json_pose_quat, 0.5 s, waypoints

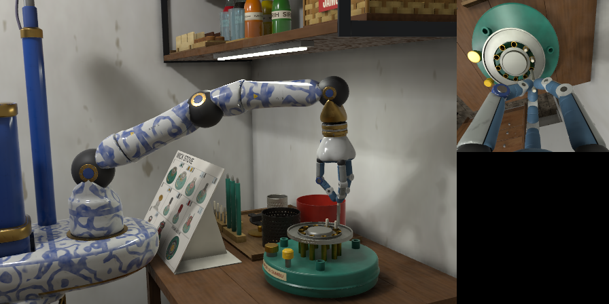R 588 -347 210, 6 0 -100, 69 -72 4, 2, tips 0 -8 146, 9 5 146, -9 5 146. Base. Camera -107 -1376 500, 37 92 -14, 93 -38 -3
{"arm": {"position": [0.588, -0.347, 0.210], "rotation": [0.010, 0.927, 0.373, 0.028], "gripper": 0.002, "thumb": [0.000, -0.008, 0.146], "index": [0.009, 0.005, 0.146], "middle": [-0.009, 0.005, 0.146]}, "base": [0.000, 0.000, 0.000]}

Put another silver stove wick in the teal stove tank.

{"arm": {"position": [0.587, -0.348, 0.197], "rotation": [0.019, 0.927, 0.373, 0.026], "gripper": 0.000, "thumb": [0.000, 0.002, 0.141], "index": [-0.006, 0.000, 0.137], "middle": [0.005, -0.002, 0.137]}}
